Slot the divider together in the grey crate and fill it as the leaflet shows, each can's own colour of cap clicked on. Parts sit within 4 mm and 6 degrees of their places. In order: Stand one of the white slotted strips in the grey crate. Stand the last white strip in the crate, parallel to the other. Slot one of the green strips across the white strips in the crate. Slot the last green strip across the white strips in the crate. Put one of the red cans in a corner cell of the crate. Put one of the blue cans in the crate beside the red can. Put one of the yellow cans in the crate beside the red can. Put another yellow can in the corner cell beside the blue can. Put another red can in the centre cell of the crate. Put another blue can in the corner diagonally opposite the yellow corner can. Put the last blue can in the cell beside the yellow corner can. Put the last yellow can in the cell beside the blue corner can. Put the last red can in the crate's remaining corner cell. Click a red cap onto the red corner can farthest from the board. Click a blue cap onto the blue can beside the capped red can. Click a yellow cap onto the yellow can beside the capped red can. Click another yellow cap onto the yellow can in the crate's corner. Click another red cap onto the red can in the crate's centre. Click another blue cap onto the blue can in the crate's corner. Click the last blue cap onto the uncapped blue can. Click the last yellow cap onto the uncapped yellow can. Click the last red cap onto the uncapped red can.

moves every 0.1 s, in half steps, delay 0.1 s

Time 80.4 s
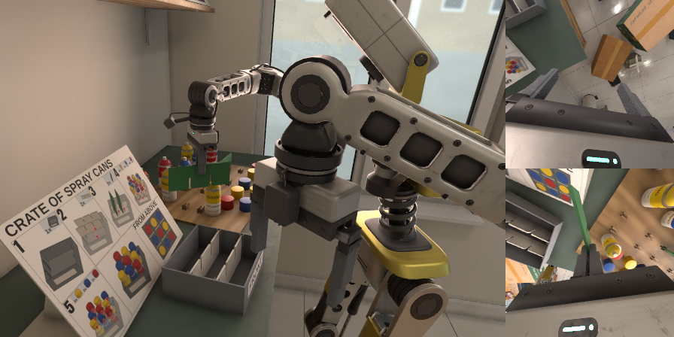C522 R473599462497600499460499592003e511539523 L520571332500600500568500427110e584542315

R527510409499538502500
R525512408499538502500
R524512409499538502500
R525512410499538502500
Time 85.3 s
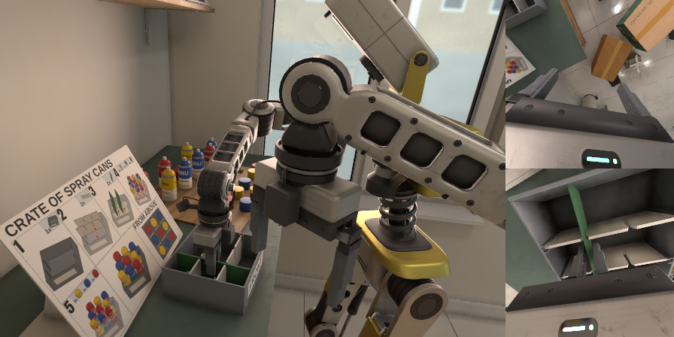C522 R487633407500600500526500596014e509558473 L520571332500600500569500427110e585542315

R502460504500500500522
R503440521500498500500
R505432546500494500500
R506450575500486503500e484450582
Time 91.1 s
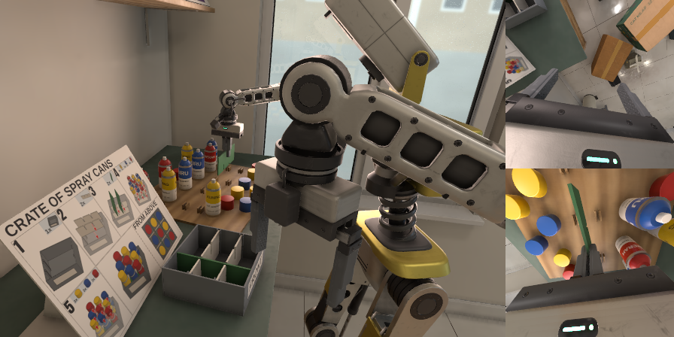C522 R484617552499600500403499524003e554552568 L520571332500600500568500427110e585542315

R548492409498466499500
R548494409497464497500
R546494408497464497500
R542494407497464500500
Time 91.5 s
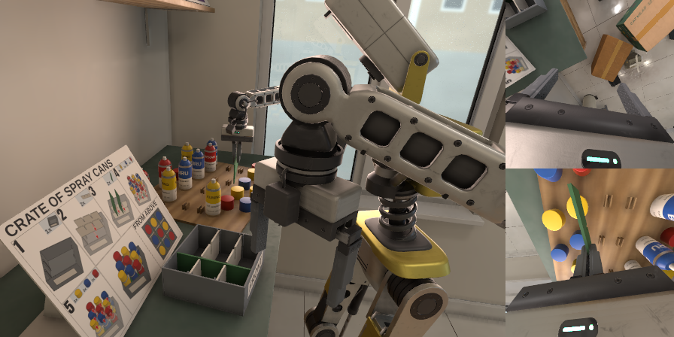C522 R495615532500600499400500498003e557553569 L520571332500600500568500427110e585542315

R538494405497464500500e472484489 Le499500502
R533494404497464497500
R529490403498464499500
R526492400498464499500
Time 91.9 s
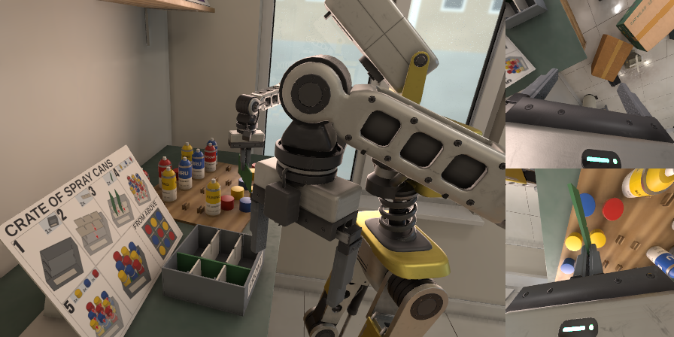C522 R503613509501600499405500468003e548549565 L520571332500600500568500427110e585542315

R520492401498464499500
R513494400497464497500
R509492399496464499500
R503492399497464500500e426472430
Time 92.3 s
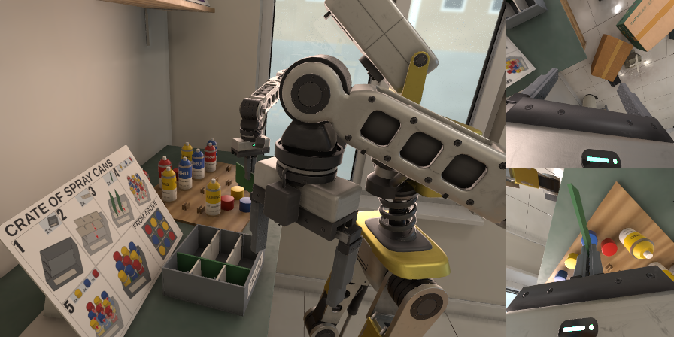C522 R506612489502600498416501446003e536546557 L520571332500600500568500427110e585542315

R495492400498464499500
R486492400498464499500
R482492402497464500500
R478492404497464500500
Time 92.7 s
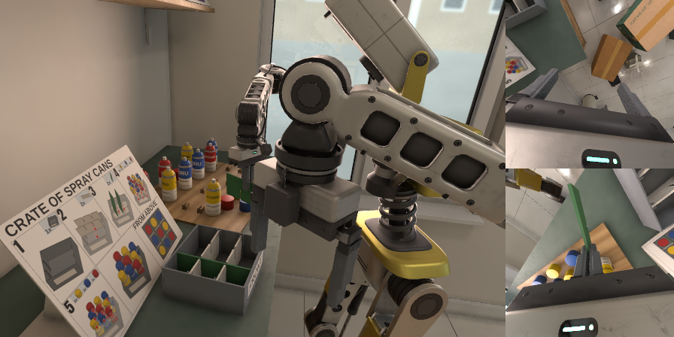C522 R504610464503600498437500422003e516541535 L520571332500600500568500427110e585542315

R472492404498464499500
R471492403498464499500
R468494403498466499500e472498404
R468496403498470499500
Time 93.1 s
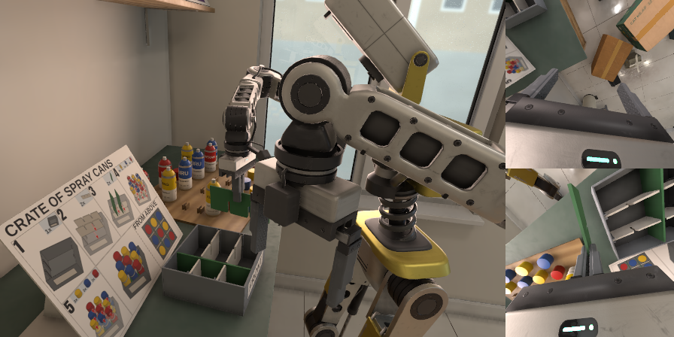C522 R498608445505600498457501409003e509541519 L520571332500600500568500427110e585542315

R470498404499474502500
R472502417499482502500
R477508432499492502500
R485510460499498502500
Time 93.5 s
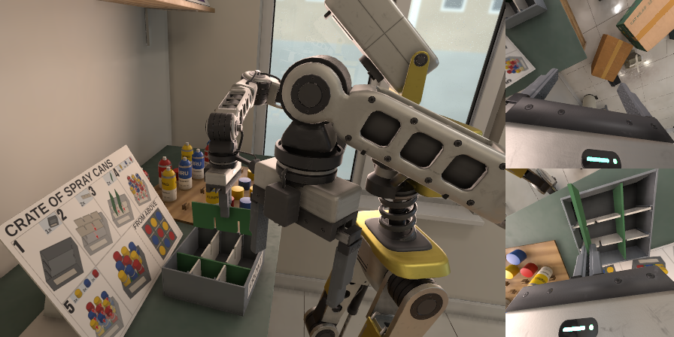C522 R491609424506600499474501404003e505543494 L520571332500600500568500427110e585542315

R493510483
R497506497
R497502500
R499500502500500500500
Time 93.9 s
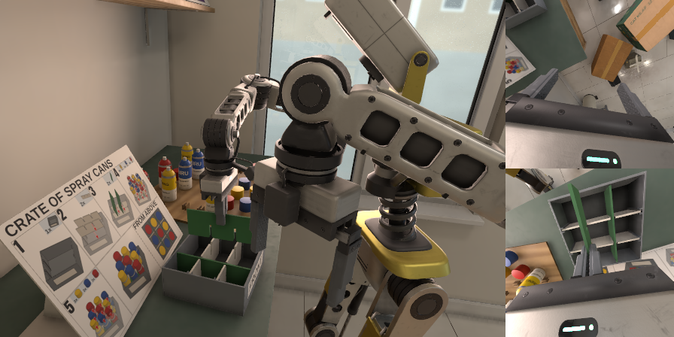C522 R491610422506600498474500403003e505544492 L520571332500600500568500427110e585542315

hold
R500500500
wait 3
R500508503
R502514504
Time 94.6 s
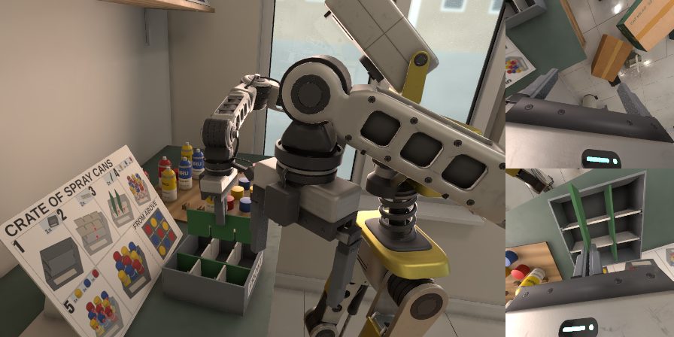C522 R491611422506600499474500403003e505545492 L520571332500600500568500427110e585542315

R502516501
R500516500
R497512500
R495508503
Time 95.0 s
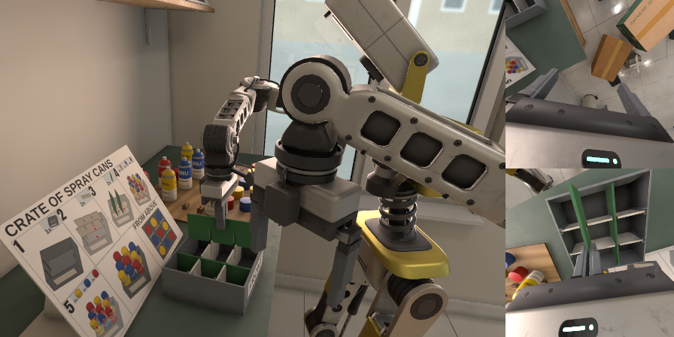C522 R490614422506600498474500403003e505546492 L520571332500600500568500427110e585542315

R496508502500500503500
R500512500502500504500
R500514500502500507500
R500512500
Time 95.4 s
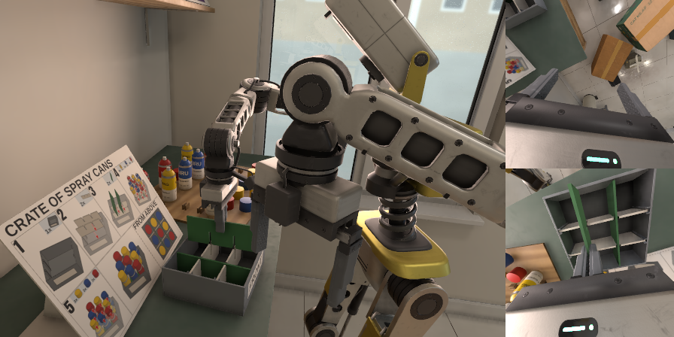C522 R491616422503600499474500403003e505547492 L520571332500600500568500427110e585542315

R500506500500500503500
hold
hold
hold
R500516500502500501500
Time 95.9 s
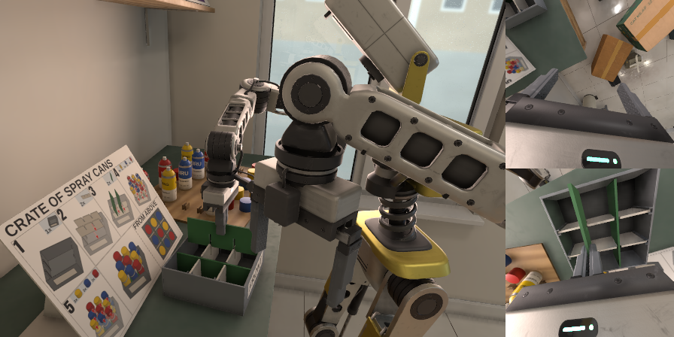C522 R491617422502600499474500403003e505547492 L520571332500600500568500427110e585542315

R503534500
R503552500500500503500
R501562498500500503500
R500554500
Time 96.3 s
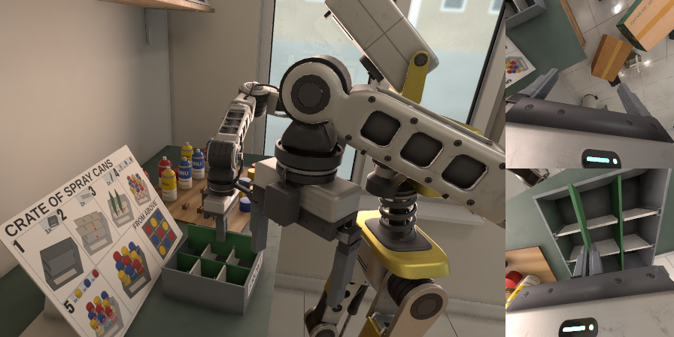C522 R491626422500600500474500403003e505552490 L520571332500600500568500427110e585542315

R500538500
R500520500
R500508500
hold
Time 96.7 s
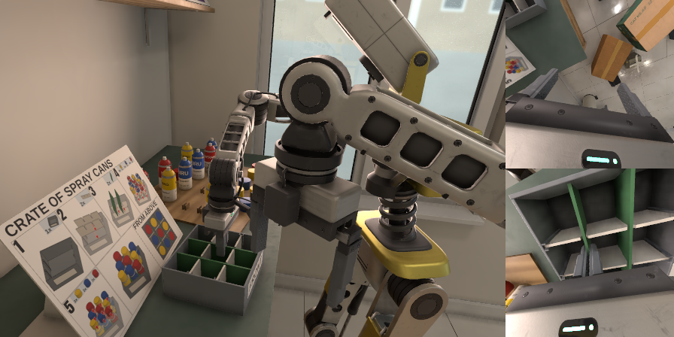C522 R491632422500600500474500403003e505555489 L520571332500600500568500427110e585542315

hold
R500504500500500500511
hold
hold
hold
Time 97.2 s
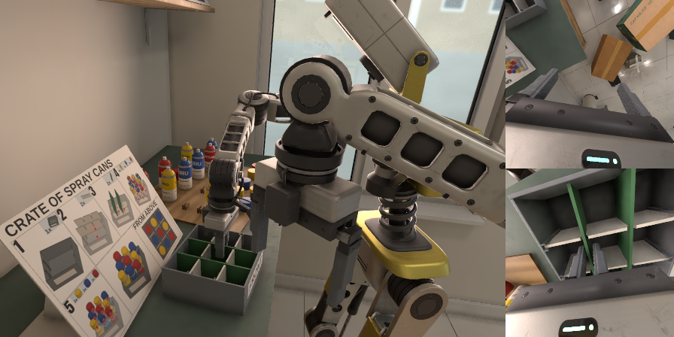C522 R491633422500600501474501403014e505555489 L520571332500600500568500427110e585542315

hold
hold
hold
R500482500
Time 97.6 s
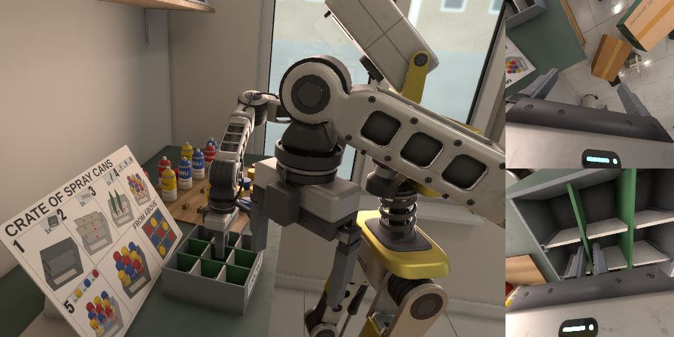C522 R491633422500600500474500403014e505555489 L520571332500600500568500427110e585542315

R497462503500502500540
R487440515498508499540
R476430527498514496537e499460531
R467446538497524495500e500468537
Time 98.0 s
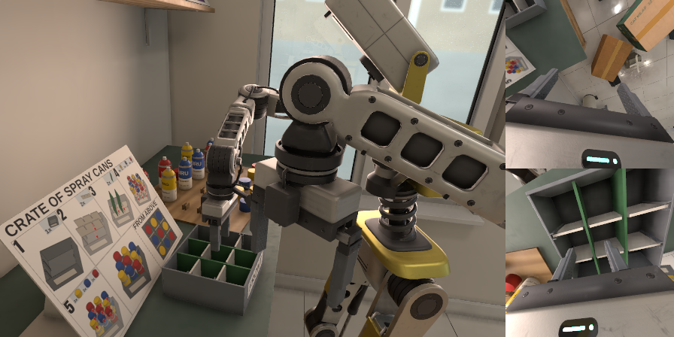C522 R489623425501600500470500405063e505551492 L520571332500600500568500427110e585542315

R462472544498532493500
R463488542497534492500
R466492536497536492500
R467494535495536493500
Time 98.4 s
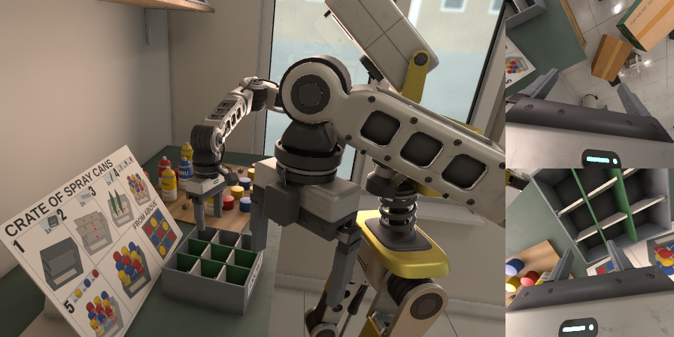C522 R481617434506600496448500414063e505547500 L520571332500600500568500427110e585542315

R470494535495536493500
R468494536495536493500
R467494535494534495500
R467494535494534495500
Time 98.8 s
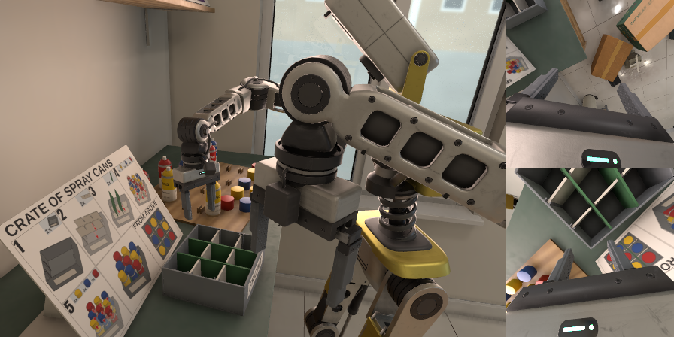C522 R473615442509599489425500434063e506548509 L520571332500600500568500427110e585542315

R467494535494536495500
R465494533493536496500
R465492533493536496500
R465492533493536496500
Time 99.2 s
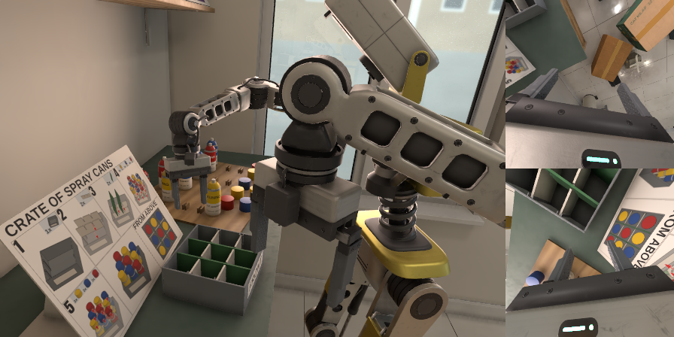C522 R466614450509598482410500457063e507549515 L520571332500600500568500427110e585542315

R465494533493534496500
R464494535493534499500
R464494535493536499500
R465492533491536498500
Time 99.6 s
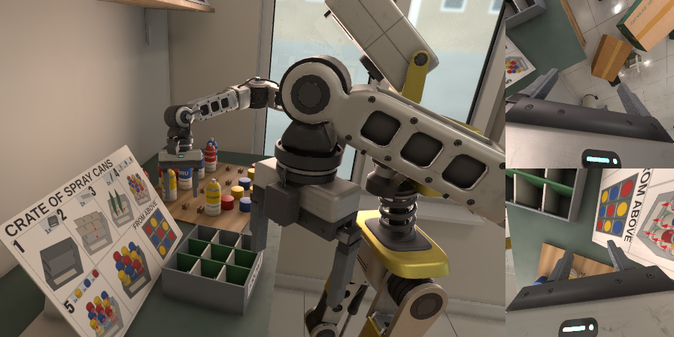C522 R459613457505597475402500480063e508550519 L520571332500600500568500427110e585542315

R465492533490536499500
R464494535492536501500
R463494536492534501500
R464494535493534502500
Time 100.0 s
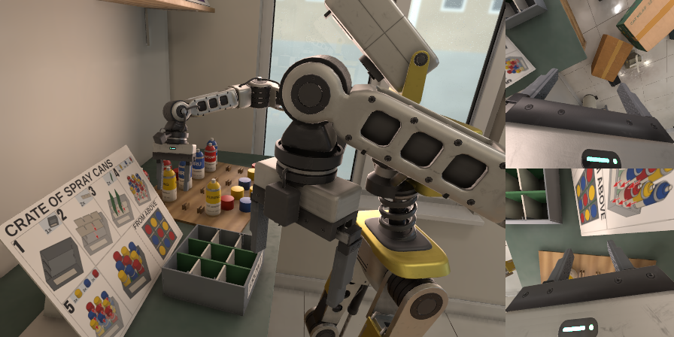C522 R451611464498595468400500507063e510551524 L520571332500600500568500427110e585542315

R464494535493536502500
R463492536492536503500e508490518
R463492536492536503500e507494517
R463492536492536503500e507500517
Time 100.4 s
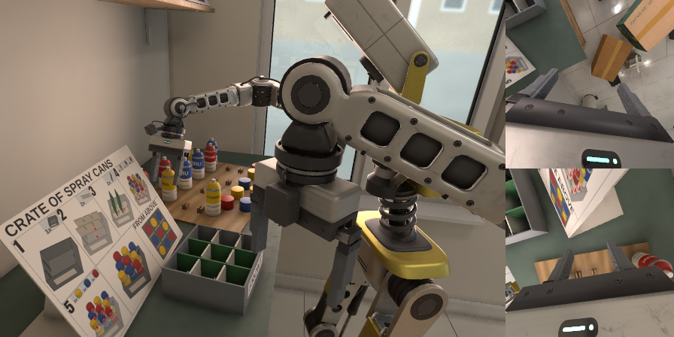C522 R442609473485592464407500537063e512550529 L520571332500600500568500427110e584542315

R463494536492534503500
R461494538493534505500
R461492538493536505500
R463492536493536505500
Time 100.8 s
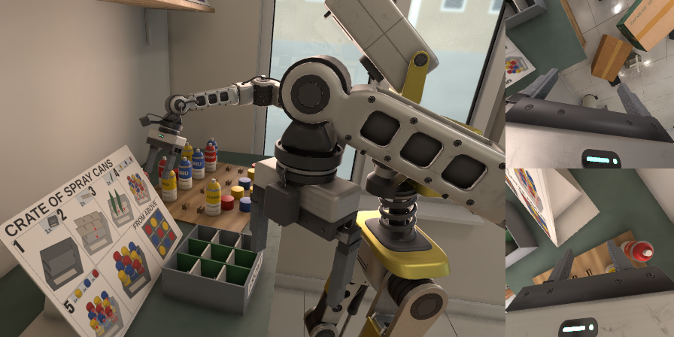C522 R435608481475590464418500558063e513550532 L520571332500600500568500427110e585542315

R461494538495536506500
R460494542495536506500
R458494545495534506500
R452498551496530507500
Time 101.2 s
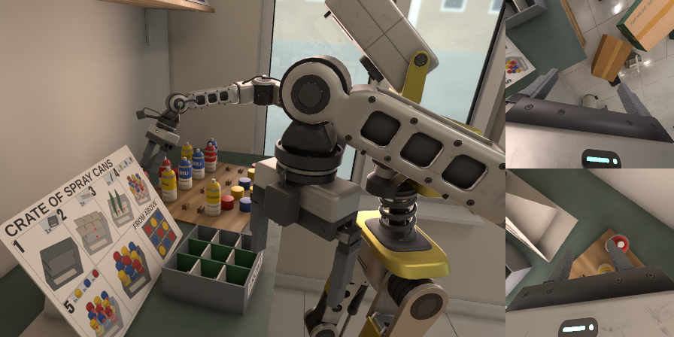C522 R425606491460587470440501580063e514550533 L520571332500600500568500427110e585542315

R451504553498524506500
R463508539497514503500
R479510521500506500500
R492508509
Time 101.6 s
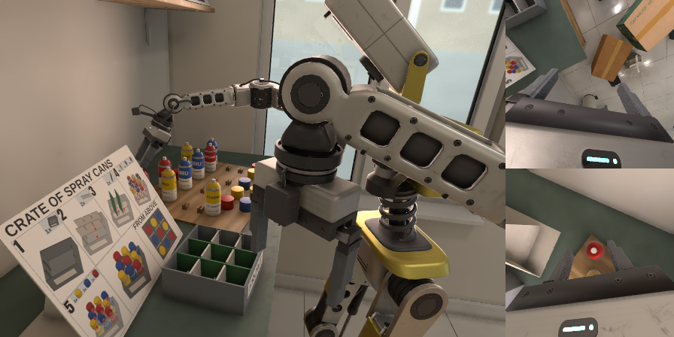C522 R417608499455585473450501586063e512552531 L520571332500600500568500427110e585542315

hold
R500500500
hold
hold
R498514499
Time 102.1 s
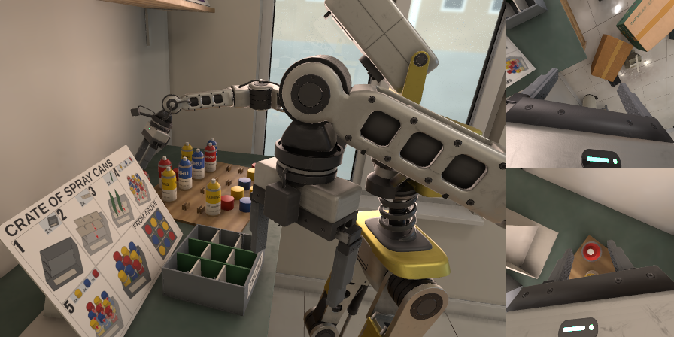C522 R417608500455585474450500587063e512553529 L520571332500600500568500427110e585542315

R498530499
R500548497
R498556499499500502500
R500548500
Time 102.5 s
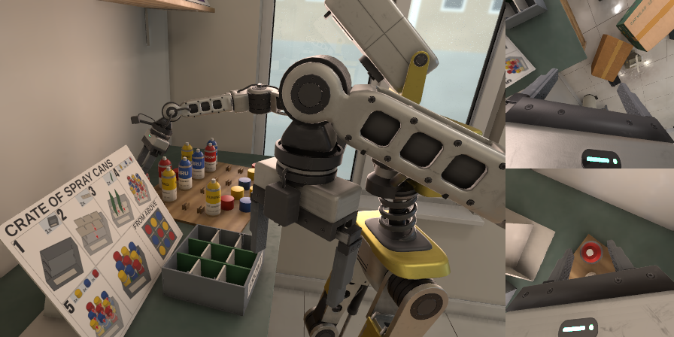C522 R416617500455585474450500587063e511558528 L520571332500600500568500427110e585542315

R500530500
R500514500
hold
hold
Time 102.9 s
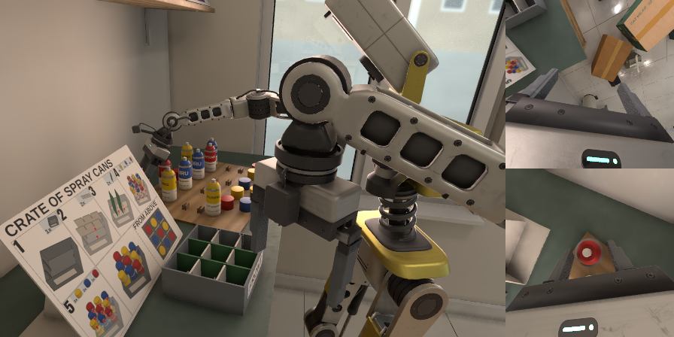C522 R416622500454585473450500587063e511560527 L520571332500600500568500427110e585542315

R500498500502500501471
hold
R500500500
hold
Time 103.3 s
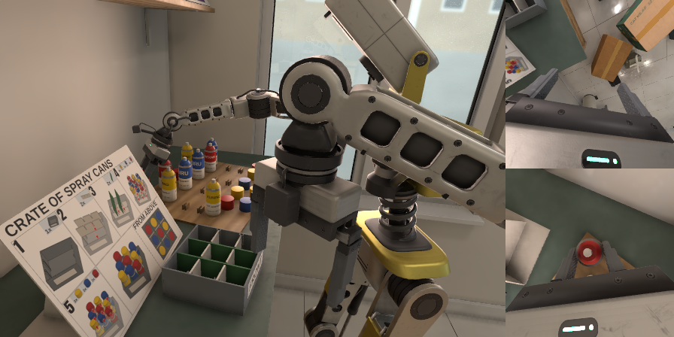C522 R416621500454585474450500587046e511560528 L520571332500600500568500427110e585542315

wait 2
R500484500
R500462500
R500430497500498500500
R505408494
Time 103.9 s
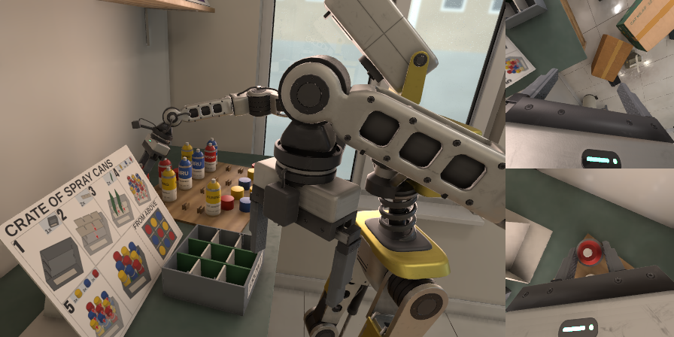C522 R416616500454585474450500587046e511558528 L519571332500600500568500427110e585542315

R521406479498496499500
R539418462e516444527
R554442444500496500500
R566464430500494500500
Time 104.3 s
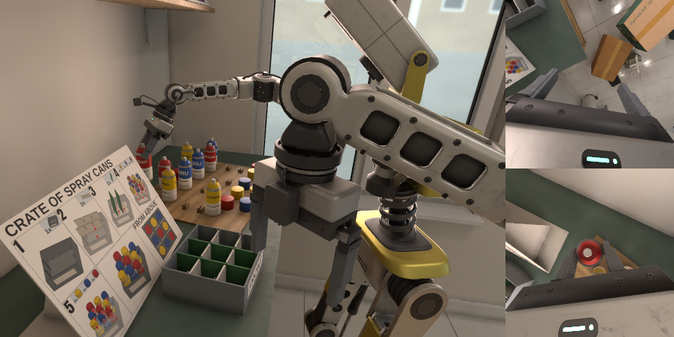C522 R424596492455585472447500585046e515544535 L520571332500600500568500427110e585542315

R573484426500494500500
R573492426498494499500
R571500422498494499500
R568502419500494500500
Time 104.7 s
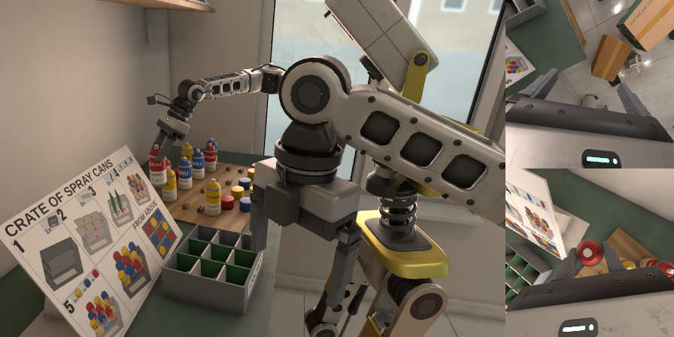C522 R438594477456585471444500583046e518541538 L520571332500600500568500427110e585542315

R564504415500494500500
R559502411498494499500e488480471
R555502410498494499500e483478459
R550502406500494500500
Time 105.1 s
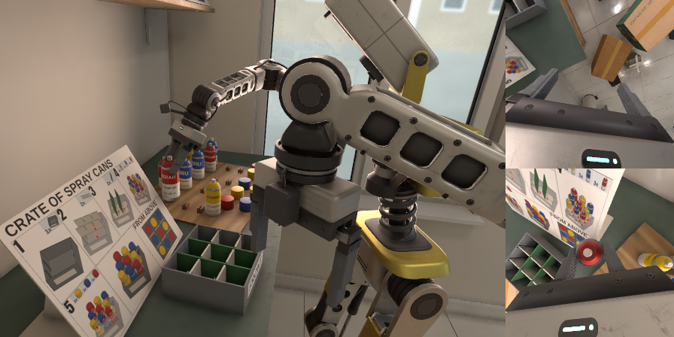C522 R452595458458585469441500581046e517537534 L520571332500600500568500427110e585542315

R545502403500494500500
R539504401500494500500
R533504401500494500500
R529502400500494500500e480492419
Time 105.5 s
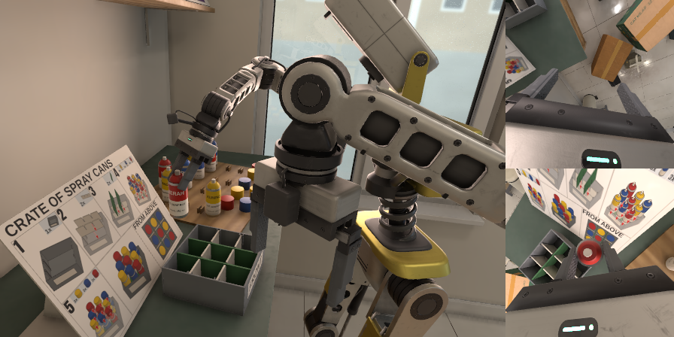C522 R461596436459585467437500578046e512534522 L520571332500600500568500427110e585542315

R527504399498494499500e484494415
R524506399
R524510406499496502500
R521512418
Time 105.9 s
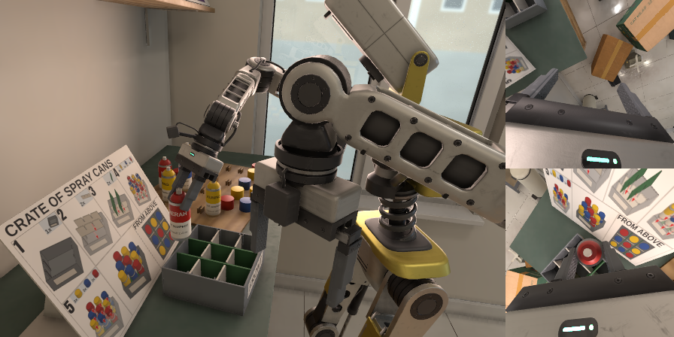C522 R466597414461585465435501576046e508534503 L520571332500600500568500427110e585542315

R516514442
R508514467
R502510489
hold
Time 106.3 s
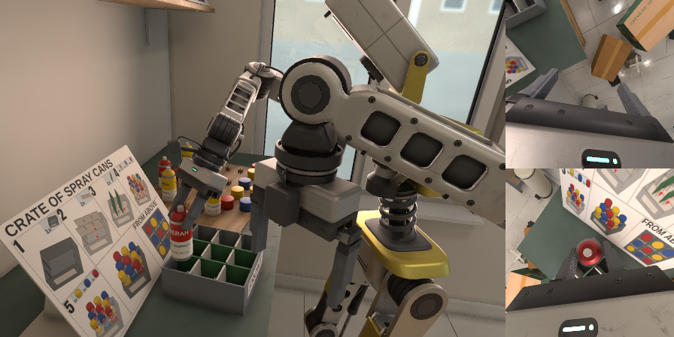C522 R469600403461585465434500575046e507536490 L520571332500600500568500427110e585542315

hold
R500498500
hold
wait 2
R501514498
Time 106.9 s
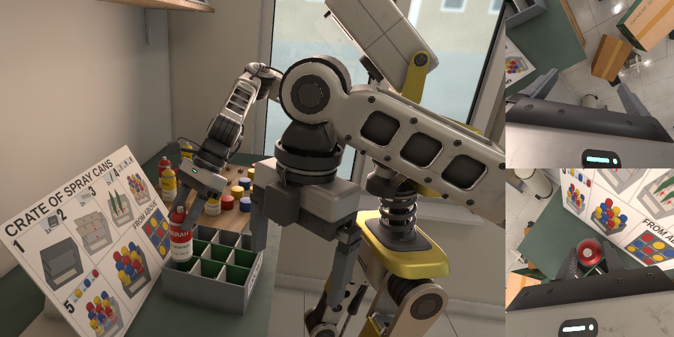C522 R469600403461585465434500575046e507536490 L520571332500600500568500427110e585542315

R501534498
R500560500
R500576500
R500570500
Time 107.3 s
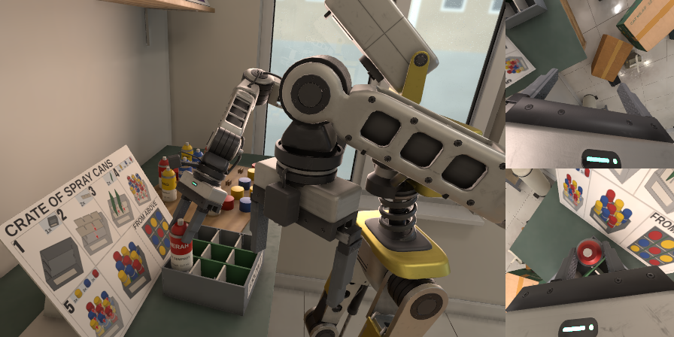C522 R469610403461585465434500575046e506540489 L520571332500600500568500427110e585542315

R502554501e498524487
R502538501
R500526500
R500514500
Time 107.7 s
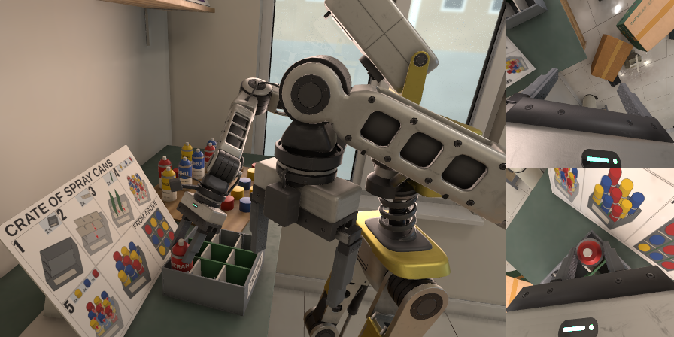C522 R469621403461585465434500575046e506547487 L520571332500600500569500427110e585542315

R500506500
hold
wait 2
R500502500500500500510
hold
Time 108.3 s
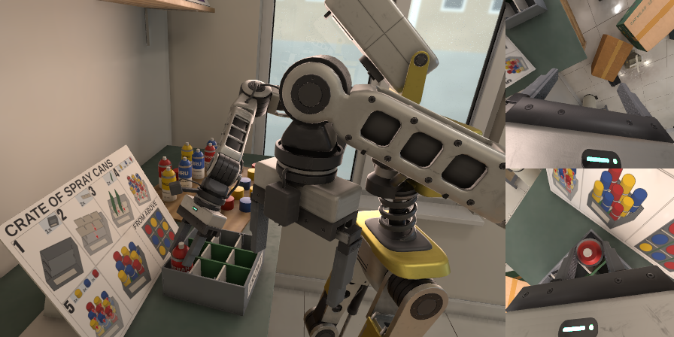C522 R469623403461585465434500575046e506548487 L520571332500600500568500427110e585542315

hold
hold
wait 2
R500480500
R500460503500500500507
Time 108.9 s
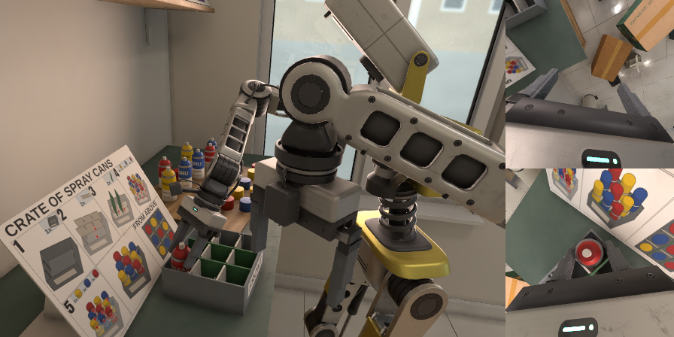C522 R469623403461585465434500575056e506548487 L520571332500600500568500427110e585542315

R498438520500502500500
R497430543501504498500
R496450574503508497500
R497478598503512497500e507466580
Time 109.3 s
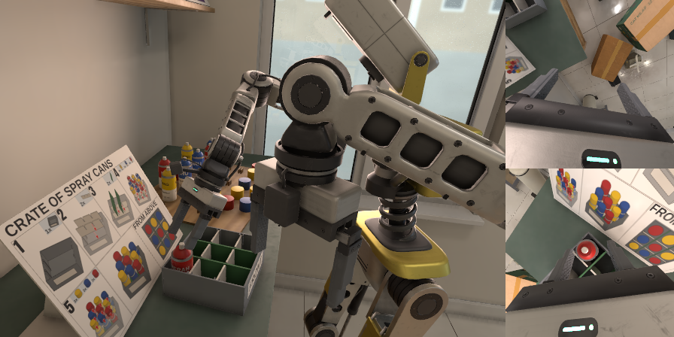C522 R469611407460585466435500576063e506541493 L520571332500600500568500427110e585542315

R495496609504518495500
R495500612505524494500
R495502615505526494500
R495502615504526493500
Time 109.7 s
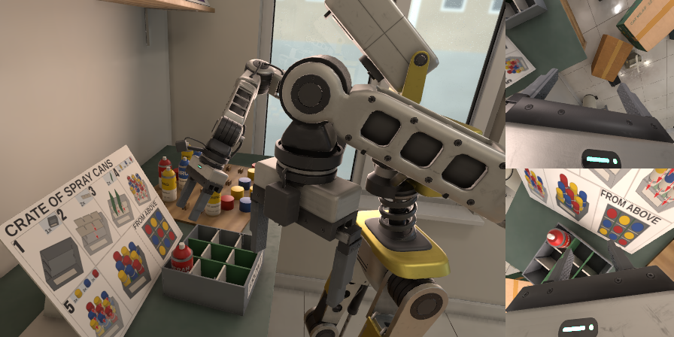C522 R468608430459587473446500584063e508535511 L520571332500600500568500427110e585542315

R495504612504526493500e525494572
R495504612504528493500e530490569
R495500612504528493500
R498500612502526491500
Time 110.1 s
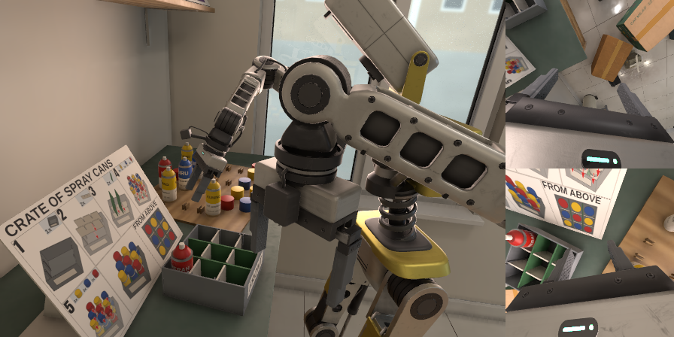C522 R467608455459590484464500593063e514534528 L520571332500600500568500427110e585542315

R498502612504526490500
R496502611504528493500e539504558
R496500611504528493500
R496500611502526491500e545526561
